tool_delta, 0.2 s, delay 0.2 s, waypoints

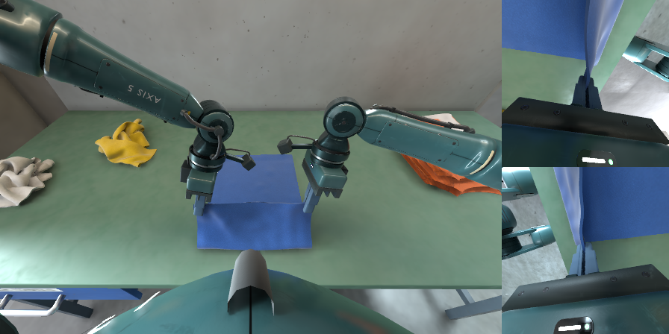R 131 380 253, -14 96 -23, -1 23 97, 3. L -116 381 247, -24 94 -23, 3 -23 -97, 3. Base. Head 0 45. Camera 1287, 0 71 71, 100 0 0

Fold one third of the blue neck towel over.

R496535523516498501497 L507464523484504502497 B500500500 E500500
